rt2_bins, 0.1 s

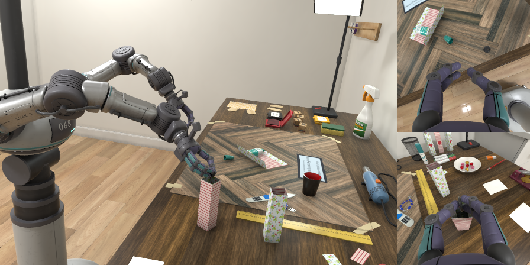R 556 -124 900, 77 -45 -46, -47 -88 6, 2, tips 0 -12 96, 8 1 97, -8 3 96. L 413 230 881, 64 -9 -76, -42 -87 -25, 8, tips 0 10 96, 8 -9 97, -8 -9 97. Camera 664 -774 1226, -20 92 -34, 97 23 7

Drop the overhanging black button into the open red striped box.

0 128 128 128 128 128 128 243 128 128 128 128 128 128 128 128 128 128 128 128 128 128 128 230 128 128 128 128 128 128 128 128 128
